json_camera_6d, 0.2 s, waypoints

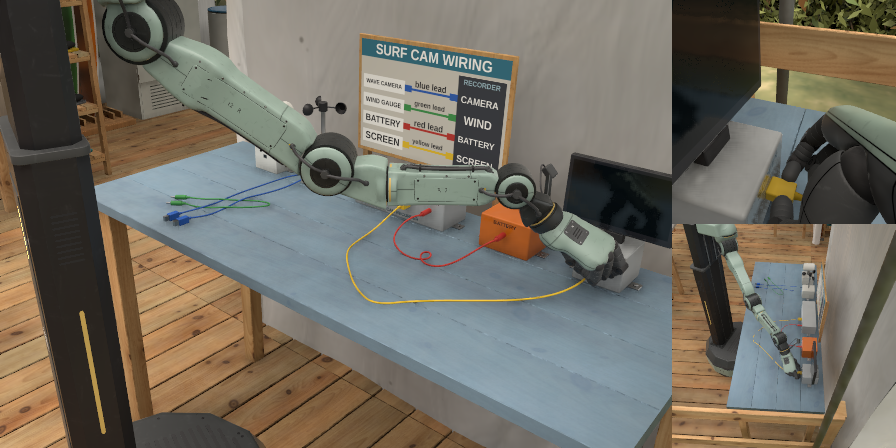R 507 94 1344, 35 62 70, 73 30 -62, 6, tips 22 37 129, 24 72 130, 8 54 76, -13 52 67. Base. Camera 1491, 0 -91 -42
{"arm": {"position": [0.507, 0.094, 1.344], "rotation": [0.590, -0.730, 0.345, 0.727, 0.295, -0.620], "gripper": 0.006, "thumb": [0.022, 0.037, 0.129], "index": [0.024, 0.072, 0.130], "middle": [0.008, 0.054, 0.076], "ring": [-0.013, 0.052, 0.067]}, "base": [0.000, 0.000, 0.000]}

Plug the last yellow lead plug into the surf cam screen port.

{"arm": {"position": [0.506, 0.095, 1.344], "rotation": [0.590, -0.725, 0.354, 0.729, 0.290, -0.620], "gripper": 0.000, "thumb": [0.025, 0.053, 0.122], "index": [0.027, 0.055, 0.120], "middle": [0.008, 0.054, 0.076], "ring": [-0.013, 0.052, 0.067]}, "base": [0.000, 0.000, 0.000]}
